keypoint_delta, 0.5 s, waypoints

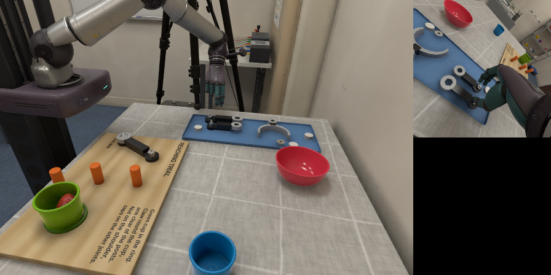R 56 390 928, 0 100 0, -4 0 -100, 38, tips 15 20 124, 23 73 125, 6 73 125, -10 40 66, -22 39 60. Base. Camera 498, 1 52 85, 100 -1 0

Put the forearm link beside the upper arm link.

R508579507511499503494500496t500500500i500500500m500500500r500500500l500500500
